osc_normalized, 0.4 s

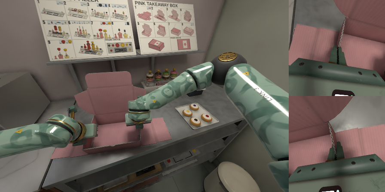R 526 -99 26, 43 -6 -90, -14 -99 0, 3. L 531 125 41, 54 -9 -84, -15 -99 0, 3. Base. Head -18 35. Camera 195 -28 443, 78 -25 -57, -31 -95 0

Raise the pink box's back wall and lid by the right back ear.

[0.004, -0.001, -0.001, 0.000, 0.000, 0.000, 0.93, 0.021, -0.006, -0.056, 0.009, 0.042, 0.004, 0.92, 0.000, 0.000, 0.000, 0.000, 0.000]
